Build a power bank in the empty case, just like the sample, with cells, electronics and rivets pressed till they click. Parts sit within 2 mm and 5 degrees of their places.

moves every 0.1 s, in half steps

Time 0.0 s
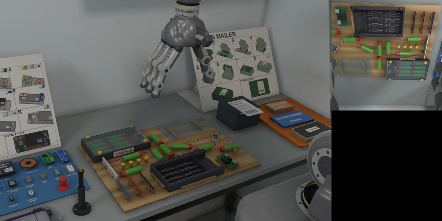C528 R517603491500600500413500451152t500408676i530590678m500590678r470590678e573500417

hold
Ri500503499r500503499
Ri500513494r500513494
Ri500520490r500520490
Ri500528482r500528482
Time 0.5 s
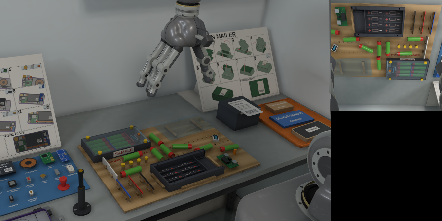C528 R517603491500600500413500451152t500408676i530605671m500590678r470605671e573500417

Ri500522485r500522485
Ri500515489r500515489
Ri500507494r500507494
hold
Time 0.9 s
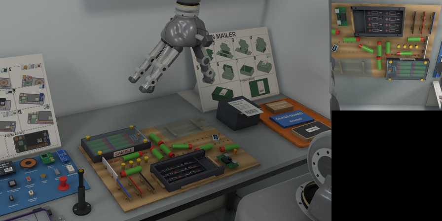C528 R517603491500600500413500451152t500407676i530623659m500590678r470623659e573500417

Rt500501500i500501499m500499500r500501499
R503510501500504500500t500509500m500491500
R505524502500510500500t500512500m500488500
R513536502500528500500t500511500m500489500
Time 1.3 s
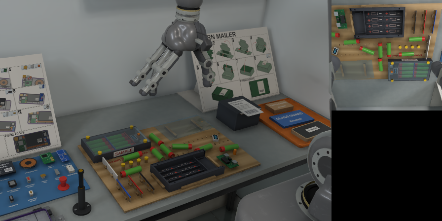C528 R517605491500600500411500454144t500415677i530622659m500582679r470622659e573500418

R524544505500550500500t500509499m500490499
R533544509501568502500t500508499m500489499
R538538511501580502500t500507500m500491500
R540532510501586502500t500507500m500495500
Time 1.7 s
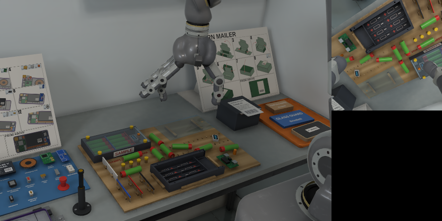C528 R525616493500600500401500511119t500426676i530623659m500568678r470623659e573500419

R540530510501586502500t500503500
R540526510501586502500t500507502i500500499m500480501r500500499
R542526509500588500500t500500499i500502498m500499500r500502498
R542526509500588500500t500503499
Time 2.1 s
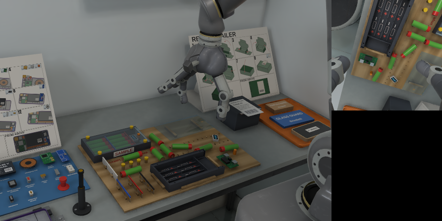C528 R534622495499600501430499571106t500430677i530620661m500559679r470620661e573500420

R540526510501586502500i500505496r500505496
R540526510501586502500
R542528509502586499500t500501500
R540530510502586499500i500501499r500501499
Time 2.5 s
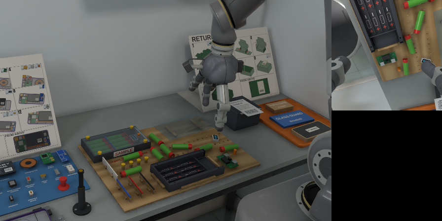C528 R542627497500600502482498598111t500431676i530624657m500566678r470624657e573501421

R540532510502586499500
R541534512502586499500
R538538511500584500500
R537548509500582500500
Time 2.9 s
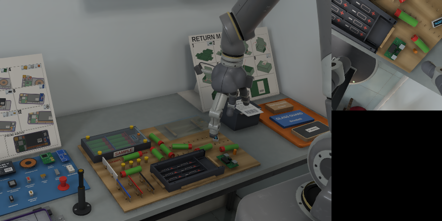C528 R552636499501600502554498584111t500431676i530625657m500566678r470625657e570503425

R535556510502578499500
R529560507502562499500
R521560504502544499500
R513550502502526499500
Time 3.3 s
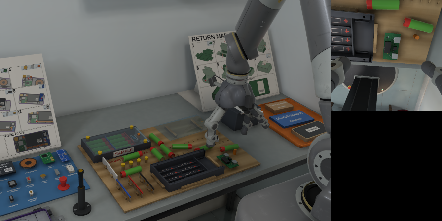C528 R557648501503600501583497556111t500431676i530625657m500566678r470625657e565507433

R505534502502510499500
R502518499
R499508498
R498504501
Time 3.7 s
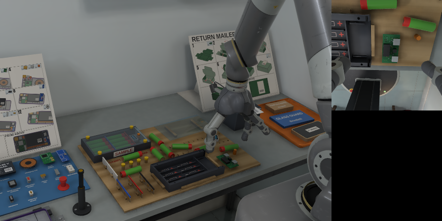C528 R558654501503600502585496552111t500431676i530625657m500566678r470625657e563509436

hold
R500500500
hold
Rt500501500m500499500
R503502501t500509500m500491500
R505506502t500512500m500488500
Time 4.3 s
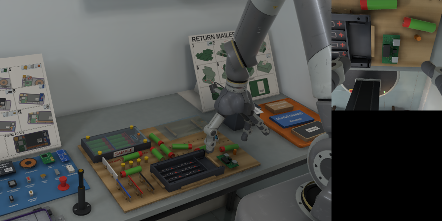C528 R558654501503600502585496552108t500433676i530625657m500564678r470625657e563509436

R507512505t500511500m500488500
R508520507t500507500m500488500
R507522505t500505500m500488496
R505518502t500505500m500488492
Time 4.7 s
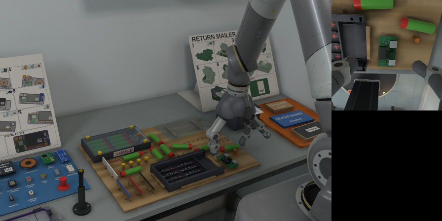C528 R560657502503600502585496552085t500443676i530625657m500551678r470625657e562511439

R503512501t500507500m500488485
R503510501t500509497m500488485
R501506502t500512491m500489490
R500504500t500512487m500490496
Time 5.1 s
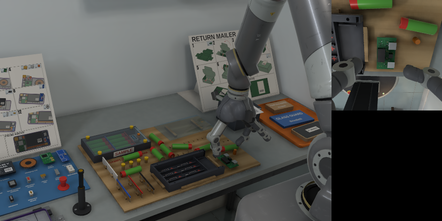C528 R560660502503600502585496552057t500452673i530625657m500533661r470625657e562512441

Rt500512484m500497499
R502502499t500510489m500495500
R502502499t500508494
Rt500506498
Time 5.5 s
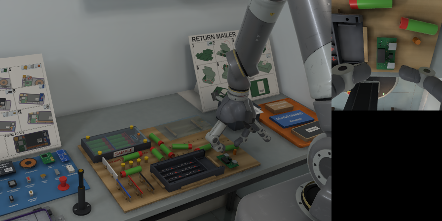C528 R561661502503600502585496552038t500466658i530625657m500527660r470625657e562513441

Rt500505500m500499500
Rt500496504i500499501m500495498r500499500
Rt500500502i500500499m500500499r500500499
R500510500t500503500i500500499m500501500r500501499
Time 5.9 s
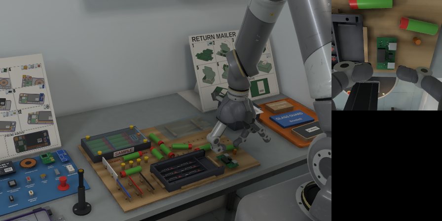C528 R561661502503600502585496552032t500468659i530624658m500523659r470623658e562513441

R500524500i500501499
R500536500
R498540501
R498534501
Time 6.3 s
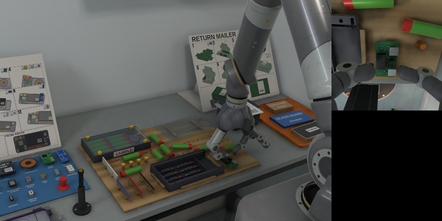C528 R560668502503600502585496552030t500472658i530625656m500526660r470625656e560516446

R500524500
R502512499
hold
hold
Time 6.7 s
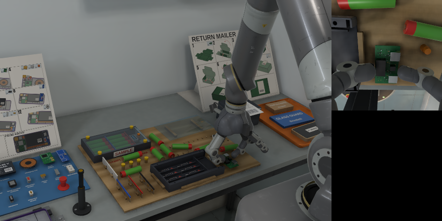C528 R560671502503600502585496552030t500472658i530625656m500526660r470625656e560518449

R500500500t500504500m500495500
hold
Rt500504500m500495500
Rt500504500m500495500
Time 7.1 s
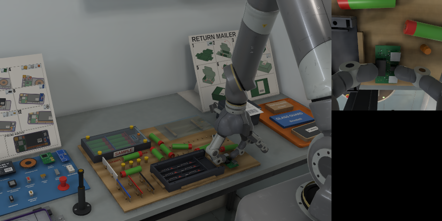C528 R561671502503600502585496552022t500475658i530625657m500521660r470625656e560518449

hold
Rt500499499m500499499r500499501
Rt500501498i500497503m500496497r500497503
Rt500502497i500493506m500493496r500493506
R500496500t500504498i500493506m500493497r500493506
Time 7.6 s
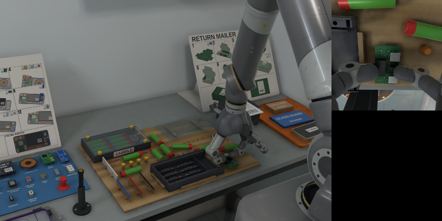C528 R560671502503600502585496552021t500475658i530624657m500520660r470624658e560518449

R500482500t500505498i500493506m500492497r500492506
R494468497501500502500i500492506r500492506
R469460490504500507500t500506498i500492506r500492506
R446462482508500509500i500492506r500492505
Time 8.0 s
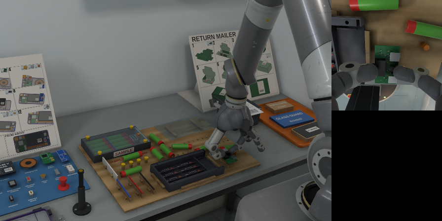C528 R557665501501600503585498552021t500475658i530613666m500520660r470613666e561514444

R434482477508500509500i500492505r500492505
R437502478506500510500r500492505
R457512485505500509500i500497502r500492505
R478510494503500505500i500496502r500492504
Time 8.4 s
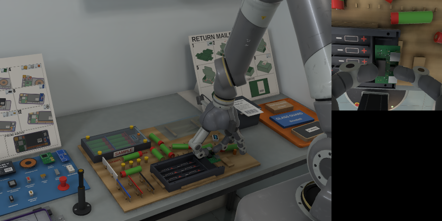C528 R545664497494599509585501552021t500476658i530606671m500520660r470604672e561512439

R492508498
R497506499
Rt500505497i500497502r500496502
Ri500496502
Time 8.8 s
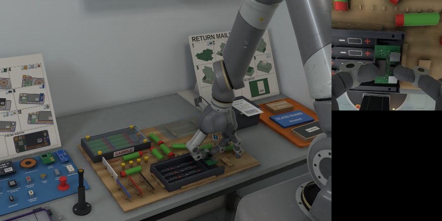C528 R544665497493599509585501552021t500476658i530602673m500520660r470598675e560512440

hold
Ri500499500
Ri500504498r500506497
Ri500506497r500506497
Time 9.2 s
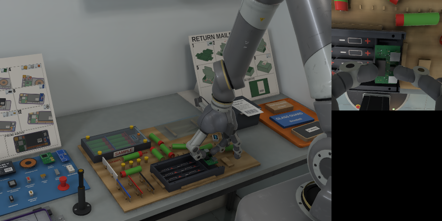C528 R544665497493599509585502552021t500476658i530599675m500520660r470596676e560512440

Ri500506497
Ri500506497r500506497
Ri500505497r500506497
Ri500505497r500506497
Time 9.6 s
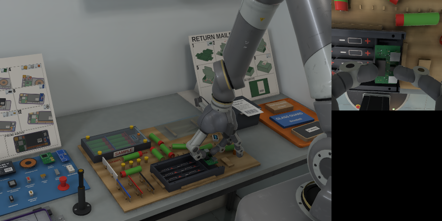C528 R544665497493599509585502552021t500476658i530608670m500520660r470604672e560512440

Rr500505497
Ri500504497r500505497
hold
hold
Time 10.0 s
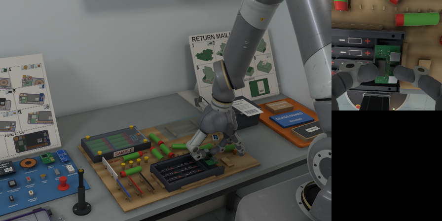C528 R544665497493599509585502552021t500476658i530611668m500520660r470610669e560512440

R500508500
R502514499
R503518501
R502518499
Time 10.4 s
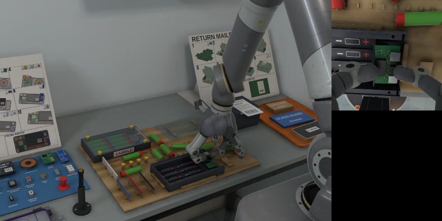C528 R544668497493599509585502552021t500476658i530612667m500520660r470610669e560514442

R500514500
R500510500
R500506500
R500504500
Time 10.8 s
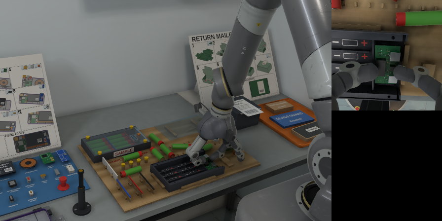C528 R544670497493599509585501552021t500476658i530612667m500520660r470610669e560515444

R501504497
Ri500505496r500505496
hold
R502500499i500505496r500505496
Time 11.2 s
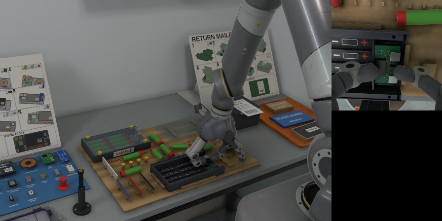C528 R544671496493599509585501552021t500476658i530616664m500520660r470614666e560515444

Ri500505496r500505496
Ri500505496r500505496
Rt500504498i500503497m500494497r500503498
Rt500501499i500499501m500498499r500499501
Rt500499500i500497503m500501500r500497503
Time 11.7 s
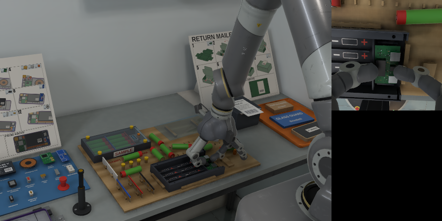C528 R544671496493599509585502552021t500476658i530621660m500520660r470619662e560515444

Rt500498500m500502500
Rt500496500m500504500
Rt500498500i500501499r500502498
Ri500503497r500503497
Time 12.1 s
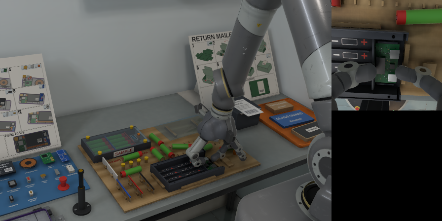C528 R544671496493599509585502552025t500473658i530618663m500522660r470616665e560515444

Ri500504496
Ri500505496r500504497
R500498500i500508493r500505496
R500496500t500501500r500505496
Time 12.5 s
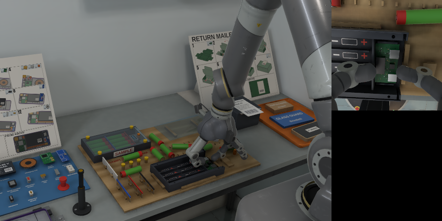C528 R544671496493599509585502552027t500473658i530620661m500524660r470621660e560515444

R500484500i500505496
R500472500r500502498
R499460498
R500454500r500501499
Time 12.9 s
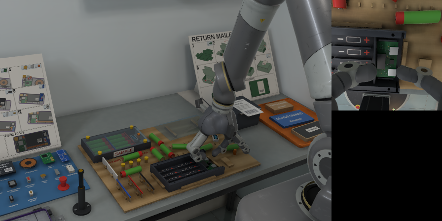C528 R544665496493599509585501552027t500474658i530624657m500524660r470624658e561512440

R500464500
R500480500
R501490502
R498494501
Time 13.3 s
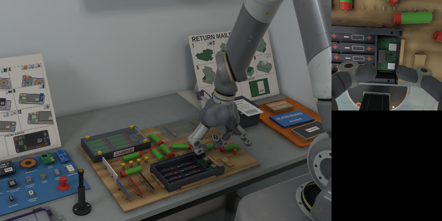C528 R544659496493599509585502552027t500474658i530625657m500524660r470625657e562509435

hold
hold
hold
Rt500498503m500503503
Rt500484514m500517513
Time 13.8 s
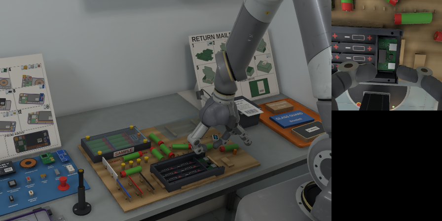C528 R544659496493599509585502552029t500473659i530625657m500525662r470625657e562509435

Rt500462521m500541520
Rt500446516m500551515
Rt500448506m500545506
Rt500467499m500531498
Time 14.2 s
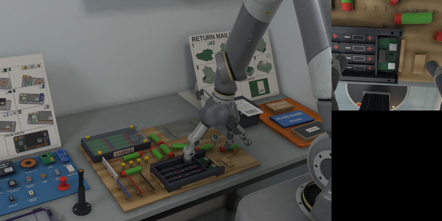C528 R544659496493599509585502552138t500418679i530625657m500580680r470625657e562509435

Rt500482496
hold
hold
R494496497t500507499m500492500
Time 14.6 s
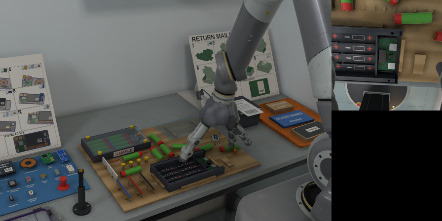C528 R544659496493599509585502552152t500408676i530625657m500590678r470625657e562509435

R485492490t500511500m500488500
R471492482501500497500t500511499m500489499
R459492475500500496500t500509499m500490499
R443494468499500494500t500508499m500489499
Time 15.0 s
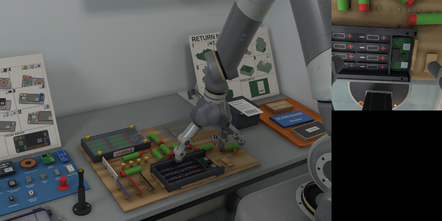C528 R536657492495599509585500552130t500421676i530625657m500575678r470625657e559508431

R433496462499500494500t500507500m500488500
R431498458499500494500t500507500m500487500
R431498458499500494500t500507500m500487500
R429498459499500494500t500507499m500487500
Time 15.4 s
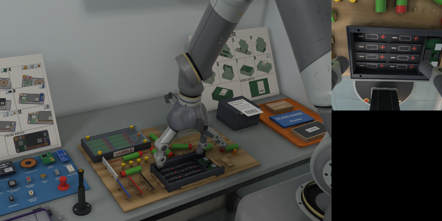C528 R521656483500600508585496552106t500429676i530625657m500559678r470625657e549509424

R429500459499500494500t500508499m500487500
R428502458500500496500t500508500m500487501
R428502458500500496500t500509500m500488500
R429502459499500494500t500510500m500488500
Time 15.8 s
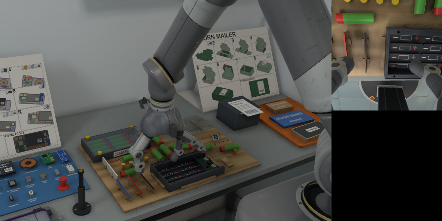C528 R505657473505600508585492552083t500438676i530625657m500545678r470625657e540512417

R429502459497500495500t500510500m500488500
R431504458498500497500t500510500m500488500
R435506461500500496500t500510500m500488500
R442506466500500496500t500512500m500488500
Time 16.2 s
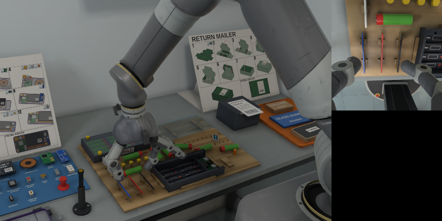C528 R492658465508599507585489551061t500448676i530625657m500532678r470625657e531516411

R453506474498500497500t500512500m500488500
R470506483499500498500t500512500m500488500
R480506488t500512500m500495500
R490506494t500512500m500495500
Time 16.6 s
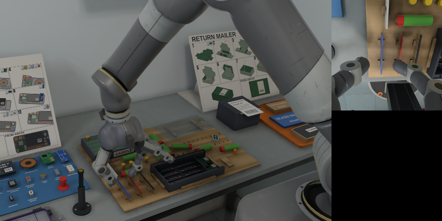C528 R484659461511599507585488551034t500462676i530625657m500520678r470625657e526519409

R496506497t500512500
R499504498t500512500
R500502500t500512500
Rt500503499i500499501m500493498r500499501
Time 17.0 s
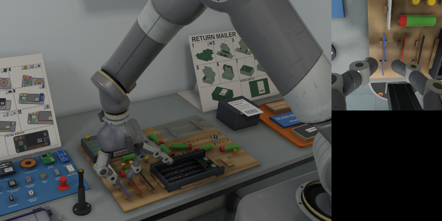C528 R483660460510599507585488551018t500476676i530625657m500517678r470625657e526520409

Rt500514494i500496504m500476489r500495504
R500500500t500503499i500500499m500499499r500501500
Rt500513496i500498501m500486494r500497503
R500502500t500498503i500502498m500514506r500503498
